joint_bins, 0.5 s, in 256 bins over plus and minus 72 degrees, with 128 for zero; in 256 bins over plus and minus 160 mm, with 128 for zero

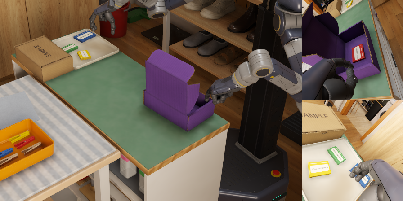R joints 54 60 -52 97 18 -112 60, 506 -405 943, 0 1 -100, 53 -85 -1, 70, tips 15 4 124, 24 89 125, 6 90 125, -10 40 66, -21 39 59. L joints 63 58 -50 98 83 -102 -39, 442 277 939, -2 3 -100, -47 88 3, 0, tips 33 -78 94, 29 -110 121, 5 -41 63, -10 -38 59, -22 -37 55. Torso joints 508. Base. Camera 1424 1235 1954, -47 -65 -59, -82 57 1

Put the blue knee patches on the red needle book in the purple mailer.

132 135 133 94 121 141 131 188 128 128 128 128 128 128 128 128 128 128 128 128 128 128 128 128 128 128 128 128 128 128 0 128 128 128 128 128 128 128 128 128 128 128 128 128 128 128 128 128 128 128
